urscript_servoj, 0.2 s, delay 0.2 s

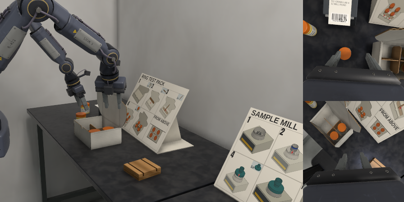R joints 9 32 6 93 -10 42 -50, 546 -211 220, 22 27 -94, 77 -64 0, 41. L joints -10 49 -15 95 -25 18 21, 578 201 109, 34 0 -94, 0 -100 0, 80. Torso joints 572. Base. Camera -20 -1374 587, 52 81 -26, 84 -54 2
servoj([0.1533, 0.5649, 0.1048, 1.6207, -0.1688, 0.7357, -0.8723]) # right
rq_move(161) # right
servoj([-0.1718, 0.8532, -0.2700, 1.6585, -0.4442, 0.3189, 0.3631]) # left
rq_move(71) # left
set_torso([0.572])
set_base([0.000, 0.000, 0.0000])

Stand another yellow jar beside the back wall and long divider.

servoj([-0.0764, 0.8359, -0.2393, 1.6578, -0.4514, 0.3074, 0.2910]) # left
